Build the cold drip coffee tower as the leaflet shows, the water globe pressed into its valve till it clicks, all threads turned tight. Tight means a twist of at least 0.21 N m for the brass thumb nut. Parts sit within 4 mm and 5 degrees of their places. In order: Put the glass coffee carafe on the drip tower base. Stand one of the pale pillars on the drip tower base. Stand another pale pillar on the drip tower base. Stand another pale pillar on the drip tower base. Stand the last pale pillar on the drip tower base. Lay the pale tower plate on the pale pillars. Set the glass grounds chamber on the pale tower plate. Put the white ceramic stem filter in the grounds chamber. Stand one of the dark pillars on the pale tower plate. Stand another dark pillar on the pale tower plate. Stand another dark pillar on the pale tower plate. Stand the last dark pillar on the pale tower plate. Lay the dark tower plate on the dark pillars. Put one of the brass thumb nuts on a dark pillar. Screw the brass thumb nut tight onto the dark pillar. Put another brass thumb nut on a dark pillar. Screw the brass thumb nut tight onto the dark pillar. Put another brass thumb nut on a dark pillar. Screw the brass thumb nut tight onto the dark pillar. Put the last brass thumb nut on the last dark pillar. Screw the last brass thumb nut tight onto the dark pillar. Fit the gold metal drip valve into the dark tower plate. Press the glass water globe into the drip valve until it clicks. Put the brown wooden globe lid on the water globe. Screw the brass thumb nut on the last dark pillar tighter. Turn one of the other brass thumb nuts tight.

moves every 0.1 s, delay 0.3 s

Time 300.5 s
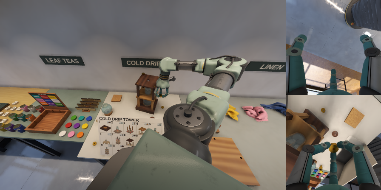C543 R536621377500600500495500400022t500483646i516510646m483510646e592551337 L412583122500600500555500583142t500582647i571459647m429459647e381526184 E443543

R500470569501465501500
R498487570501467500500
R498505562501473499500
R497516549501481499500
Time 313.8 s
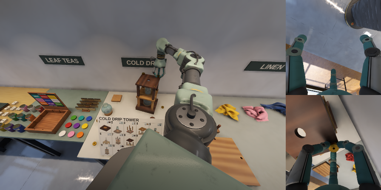C543 R535611421500600500597500522022t500482646i517509646m484509646e563556356 L413583122500600500555500583142t500582647i571459647m429459647e382526183 E443543

hold
hold
R500498498501499500500t500504499i494498498m505497498
R500498498501498500500t500502499i498499499m502499499
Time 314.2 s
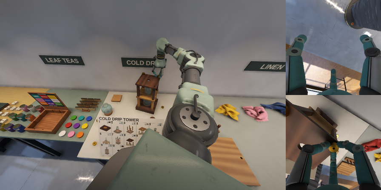C543 R536611421501600499599499485022t500481646i517510646m483509646e563555356 L413583122500600500555500583142t500582647i571459647m429459647e382526183 E443543

R500498498500497500500t500499500i501500500m499500500
R501498498500494500500t500498500i502501500m498501500
R501498498500474500500t500497500i503502500m497502500
R500498498500451500500t500496500i503502500m497502500
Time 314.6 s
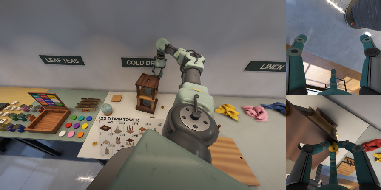C543 R535611421501600500599499486023t500481647i517510646m483509646e563555356 L413583122500600500555500583142t500582647i571459647m429459647e382526183 E443543

R500498498500433500500
R500498498500425500500t500497500m498501500
R501498499500422500500m499501500
R501498499500421500500m499501500
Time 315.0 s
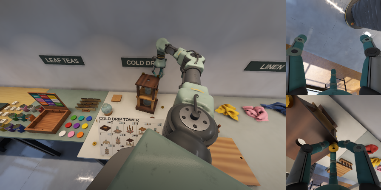C543 R536611421501600500600499509029t500478647i520511646m480511646e563555356 L413583122500600500555500583142t500582647i571459647m429459647e382526183 E443543

R501499499500421500500i501501500
R500498498500421500500
R500498498500421500500
R500498498500420500500
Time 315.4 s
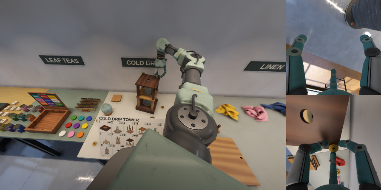C543 R536611421501600500559499581034t500475647i521512646m478512647e563556356 L413583122500600500555500583142t500582647i571459647m429459647e382526183 E443543

R500498498500420500500
R500499498500420500500
R500498498500421500500
R500498499500421500500
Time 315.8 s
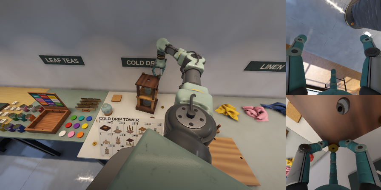C543 R536611421500600501475499597035t500475647i522513646m478512647e564556356 L413583122500600500555500583142t500582647i571459647m429459647e382526183 E443543

R500498499500421500500
R500498498500421500500e497499502
R500498498500421500500
R501498498500421500500
